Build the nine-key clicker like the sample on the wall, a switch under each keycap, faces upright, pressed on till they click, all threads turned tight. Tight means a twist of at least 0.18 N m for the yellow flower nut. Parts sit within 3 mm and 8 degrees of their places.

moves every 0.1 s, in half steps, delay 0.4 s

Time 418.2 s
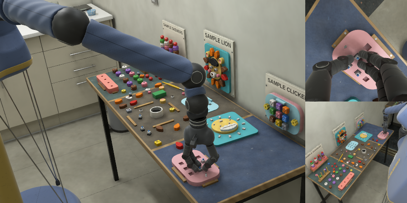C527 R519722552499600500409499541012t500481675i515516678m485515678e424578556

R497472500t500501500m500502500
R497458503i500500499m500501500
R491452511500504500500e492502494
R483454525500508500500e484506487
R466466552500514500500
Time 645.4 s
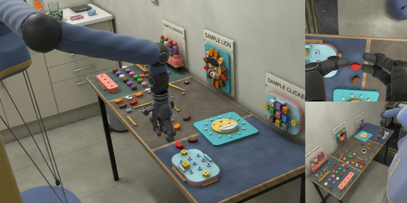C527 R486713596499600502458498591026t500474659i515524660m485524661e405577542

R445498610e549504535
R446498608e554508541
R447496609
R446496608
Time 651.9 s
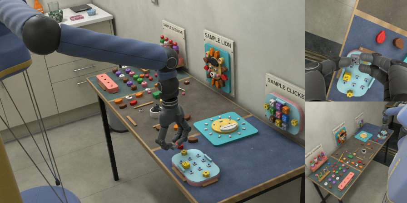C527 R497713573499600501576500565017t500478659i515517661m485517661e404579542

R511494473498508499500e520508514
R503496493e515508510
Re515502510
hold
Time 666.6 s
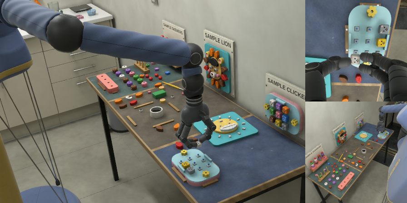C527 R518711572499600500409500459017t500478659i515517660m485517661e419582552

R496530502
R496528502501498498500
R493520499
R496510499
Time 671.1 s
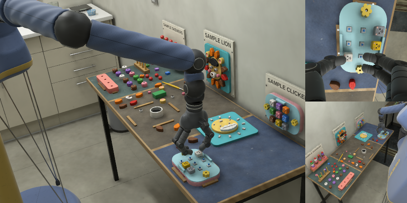C527 R514716571492600496410491458039t500463668i515524661m485524661e424581556

R502498625503526497500
R503496623504528495500
R501496622502528494500
R500496624502526494500
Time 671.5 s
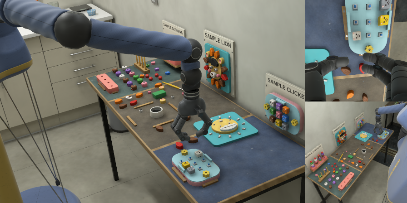C527 R515712590495600498404495472029t500473660i515524661m485524661e425582557

R500496624501526496500
R500498624501528498500
R503498623500528500500
R503498623500528500500e561494578
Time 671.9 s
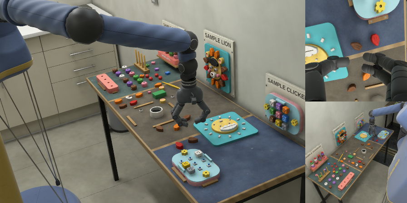C527 R516713621499600499400499495028t500474659i515524661m485524661e436581567

R501496622501526498500e561492580
R501494622503526500500
R501494622502528501500
R503496621500528500500
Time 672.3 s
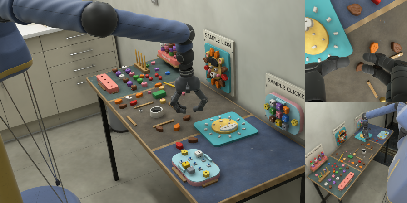C527 R517713649500600499401500516028t500474659i515524661m485524661e448580582

R503498623500526500500
R503496623501526498500
R500496624501526498500
R501496622501526498500e538504606
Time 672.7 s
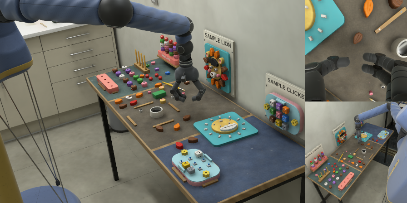C527 R518713676500600499407500536028t500474659i515524661m485524661e459579601

R501496622500528500500e531506608
R503496623500528500500e527516610
R501498622500526500500e521518610
R503494623501526498500e519516613
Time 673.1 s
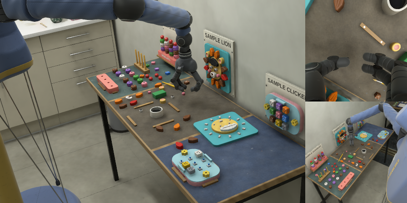C527 R519713700500600499415500552028t500474659i515524661m485524661e466581616

R498496617501526498500e514518609
R490498608501524498500e507520596
R493500587501520498500e503516582
R504506562501514498500e502516571
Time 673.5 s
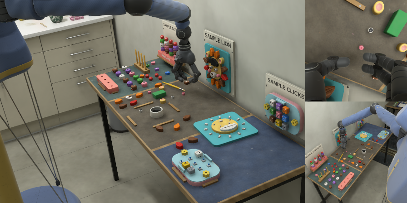C527 R520713727499600499428500569028t500474659i515524661m485524661e472582640

R509508536501508498500e501520550
R505502517
R499498502
hold
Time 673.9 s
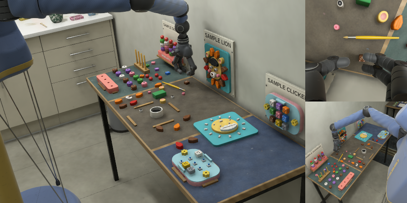C527 R519713751499600500442500581028t500474659i515524661m485524661e474585661

hold
hold
hold
R498496499
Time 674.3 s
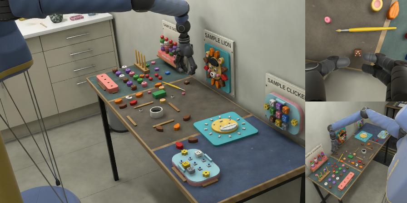C527 R521715756500600500445500583028t500474659i515524661m485524661e474586667

R497496497
hold
hold
hold
R496518505500498500500
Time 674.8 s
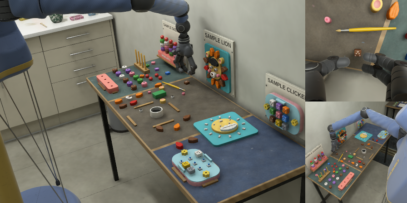C527 R521715756500600500444500583028t500474659i515524661m485524661e474586666

R492540509500496500500
R492548509
R495542506498498499500
R496532502
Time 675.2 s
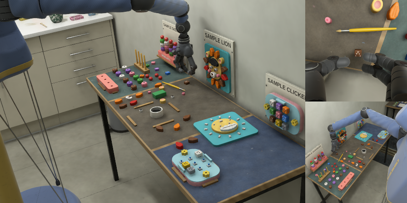C527 R521715756500600500444500583028t500474659i515524661m485524661e474586666

R497518500
R497510497
R496506499
hold
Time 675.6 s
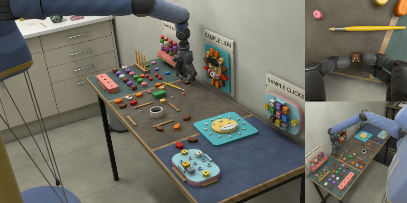C527 R520726757499600499442500582028t500474659i515524661m485524661e473592671

hold
hold
hold
Rt500503500i500495500m500495500
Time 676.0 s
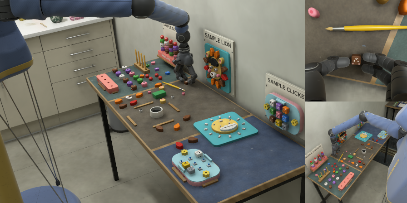C527 R520729757500600499442500582028t500474659i515524661m485524661e473594671

hold
Rt500504500i500494500m500494500
Rt500504499i500494499m500494499
Ri500494499m500494499
Rt500499499i500499499m500499499
Rt500503497i500497498m500497498
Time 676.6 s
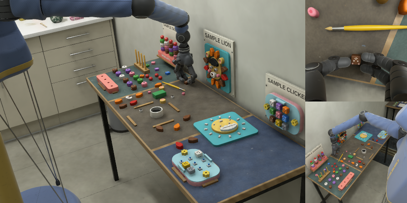C527 R520729757500600499442500582021t500476659i515520661m485520661e473594671

Rt500507496i500495497m500495497
Rt500509495i500494497m500494497
R497488500
R497478500t500510495i500492497m500492497
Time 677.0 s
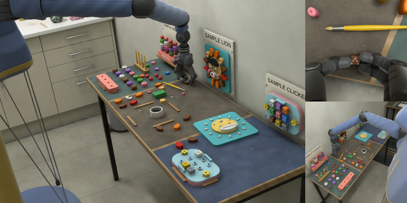C527 R520729757500600499442500582017t500477659i515517660m485517660e473594671

R497464500
R497452495e502478494
R492442481e503472477
R489438460500502500500e502468453
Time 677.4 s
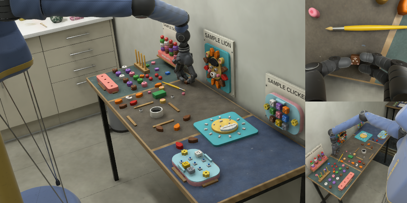C527 R520727757500600499442500582017t500477659i515517660m485517660e473594671

R489454424
R492474396500502500500
R489492383500504503500
R488496382500504503500
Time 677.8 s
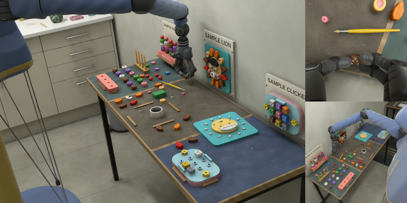C527 R519717754500600500443501582017t500477659i515517661m485517661e474588667

R485496382
R484496384500502500500e477494399
R483496381500504500500e473492400
R485496382499504502500e471496409
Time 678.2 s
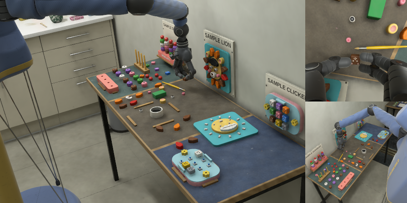C527 R518713732500600500445500583017t500477659i515517661m485517661e473584645

R486498381499504502500
R486498381
R485496382500504500500
R485496382
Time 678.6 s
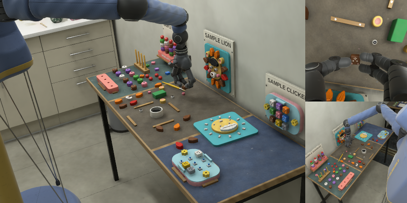C527 R515712705500600500446500584017t500477659i515517661m485517661e467583621

R485496382499504502500
R485496379
R485496382500504500500
R486496383
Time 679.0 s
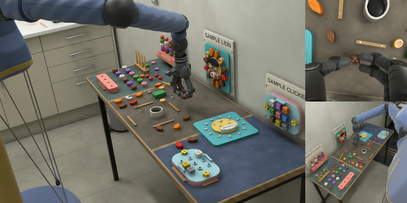C527 R512713675500600500449500586017t500477659i515517661m485517661e455582594

R485498382497502500500
R485498382497504500500
R486496381500504500500e441500439
R486496381e440504444
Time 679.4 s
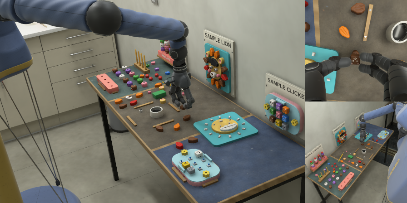C527 R509713649500600500451500587017t500477659i515517661m485517661e443581576

R485496382500504500500e443504449
R486496381
R486496381498504499500
R486496383
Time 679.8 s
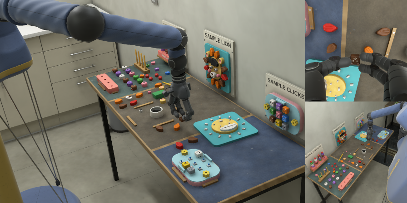C527 R507713622499600500453500588017t500477659i515517661m485517661e430580561

R486494381497504500500
R485492382e460500473
R485490388498502499500e463504473
R488490397498504499500
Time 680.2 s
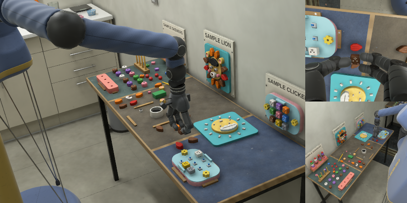C527 R505713599500600500455500589017t500477659i515517661m485517661e420580553

R490492427
R493494458
R497496482
hold
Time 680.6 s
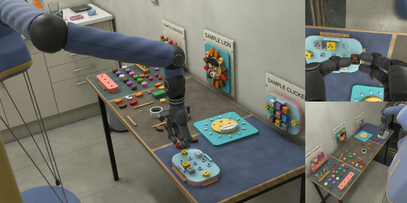C527 R502711571499600499458500591017t500477659i515517661m485517661e407579544

hold
hold
R497496500
R497498500
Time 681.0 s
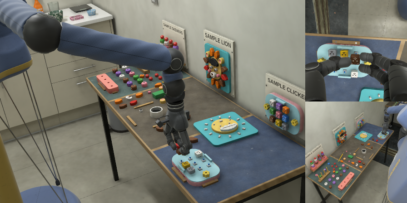C527 R501711565500600499458501591017t500477659i515517661m485517661e405578543

R499510502
R497524503
R499530502
R499528502
R497520500
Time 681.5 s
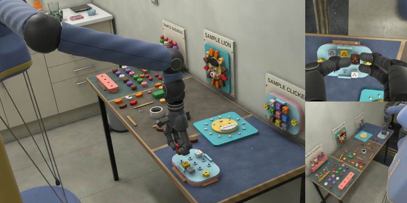C527 R501712565500600499458501591017t500477659i515517661m485517661e406578543

R497512500501500498500
R497508500e513510506
R496506502e513510506
R496504502e515504507
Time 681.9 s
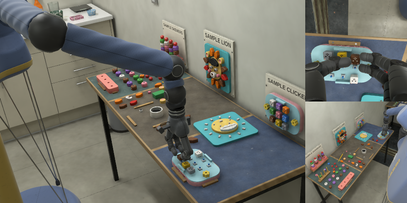C527 R501719565499600499458501591017t500477659i515517661m485517661e409578545

R497508500e515502510
Re514504509
Rt500509496i500491495m500491495
hold
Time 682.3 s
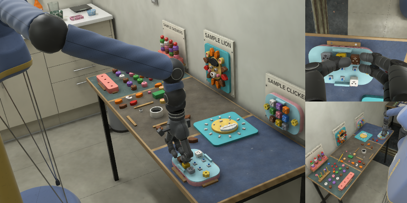C527 R501721565500600499458501591017t500477659i515517660m485517661e409579545

hold
Rt500505498i500496498m500496498
Rt500500499i500500501m500500501
R497500500502500501500t500498500i500502500m500502500
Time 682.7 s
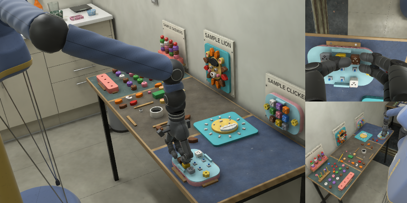C527 R501721565500600499458501591017t500477659i515517661m485517661e409579545

Rt500497500i500503500m500503500
Rt500496501
Ri500502500m500502500
hold
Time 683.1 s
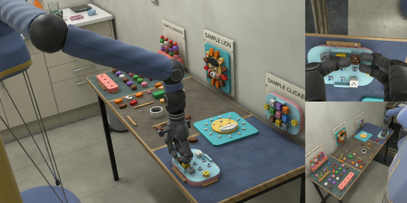C527 R501722565500600499458501591017t500478658i515518661m485518661e409579545

Rt500496502
R497496500
R497494500t500496503
R497488500
R497480500t500497502
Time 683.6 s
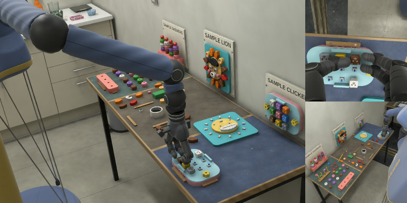C527 R501722565500600499458500591022t500476657i515521661m485521661e409579545

R494480511502500501500t500500501i500502500m500502500
R485490529506500502500t500503499i500501499m500501499
R484498533506500502500t500504499
R489504517504500501500t500504499
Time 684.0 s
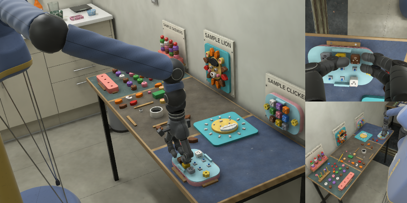C527 R501720565500600499458500591026t500472660i515521661m485521661e408579545

R496510505
R500518497e517512511
R500524497
R500536497
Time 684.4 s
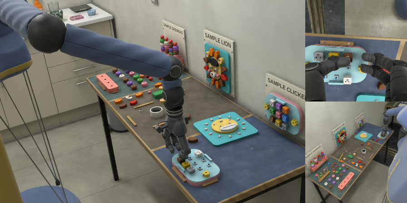C527 R499719570498600503458497591023t500476659i515521660m485521660e408579544

R497540497t500497504
Rt500495508
Rt500493510
Rt500492512
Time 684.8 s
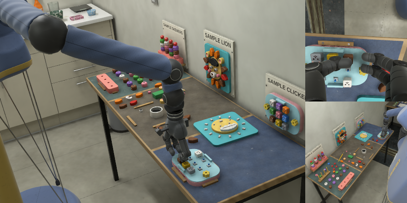C527 R500722569499600503458497591019t500480654i515521660m485521660e408580545

Rt500491513
R496516502t500486514i500503500m500503500
R495494503t500484515
R496476502t500482515i500502500m500502500
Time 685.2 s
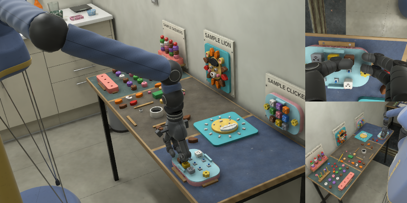C527 R500723569500600501458499591017t500482651i515521660m485521660e410580546

R497466500t500483511
R496460512e497500497
R494458529500500500500t500499499e501504498
R493468559t500509493e515502507
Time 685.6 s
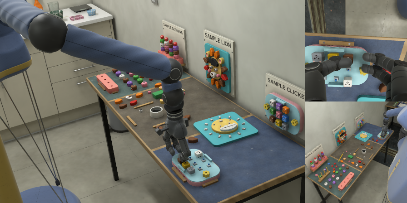C527 R500721569500600502458498591024t500477659i515524660m485524660e409579545

R493484597t500510493e530504520
R494496621499498502500t500507495e547504531
R495498627497498500500e553504536
R495500627e554506538
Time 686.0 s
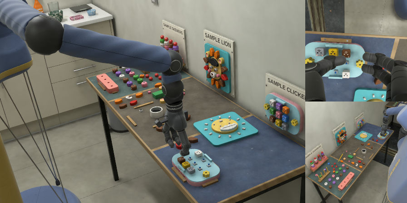C527 R500713573499600502458498591036t500465665i515524660m485524660e406579543

R495498627500498500500e560504544
R492498625500498500500e562502548
R492496625500498500500e564504552
R493496626500498500500
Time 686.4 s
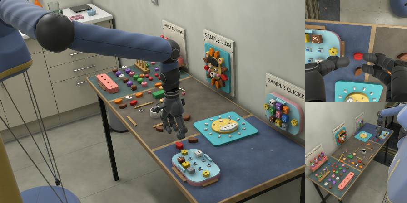C527 R499713599499600501457499590028t500474659i515524660m485524660e413580548

R494496624
R493496623500498500500
R493498623
R493498623503498500500
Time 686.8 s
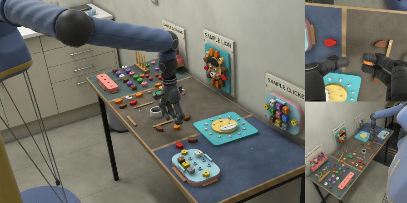C527 R498713627500600500456500590028t500474659i515524660m485524660e425581557

R493496626503498500500
R493496623500498500500e563500584
R493496626500498500500e564498596
R495494627e558498596
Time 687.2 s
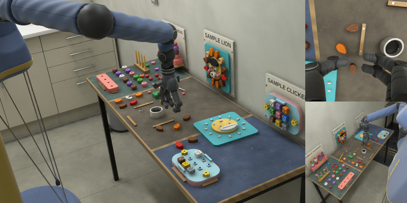C527 R497713658500600500455500589028t500474659i515524660m485524660e443581576

R494496624500498500500
R493498623
R492498625502498501500
R493496626503498500500
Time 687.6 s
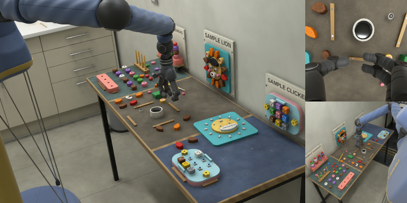C527 R496713683500600500454500589028t500474659i515524660m485524660e454581591

R494496624501498498500e535506609
R494496621501498498500e532504613
R493496626e526504614
R493496626501498498500
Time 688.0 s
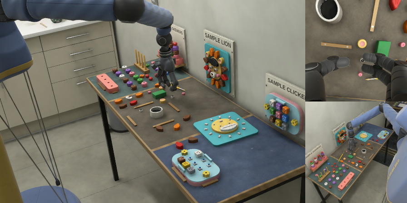C527 R495713714499600500452500588028t500474659i515524660m485524660e467583620

R493496626
R494496621501498498500
R493498623
R494496624501498496500e498508620
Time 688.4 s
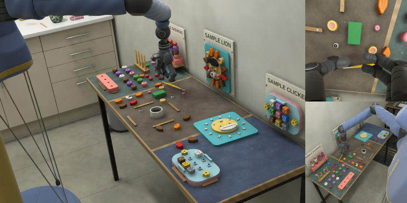C527 R494713742500600500451500587028t500474659i515524660m485524660e473583645

R493496623501498496500e492508617
R494494621503498497500e488510614
R495496614503498497500e483512607
R495500591
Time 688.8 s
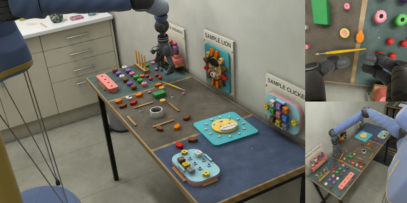C527 R493713769500600500450500587028t500474659i515524660m485524660e474585671

R495510560501498496500
R496512530
R498502509
hold
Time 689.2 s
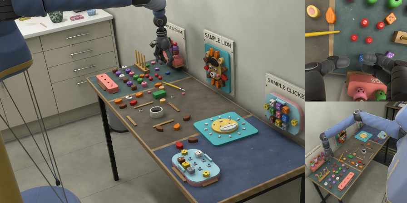C527 R493713794501600501449500586028t500474659i515524660m485524660e471587694

hold
hold
R499518502
R503540500
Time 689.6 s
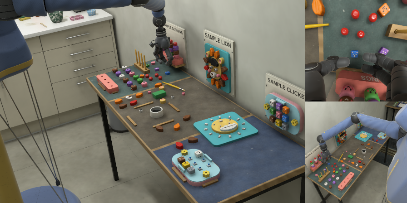C527 R492715798503600501448501586028t500474659i515524660m485524660e470588698

R506550499501502498500
R507544498
R503532497
R500518500
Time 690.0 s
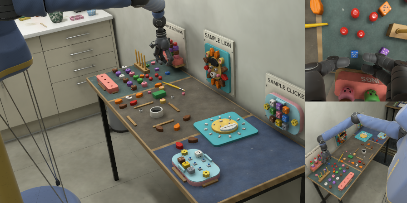C527 R493718798503600501448501586028t500474659i515524660m485524660e469589699

R497512500
R499506502500500500500
hold
hold
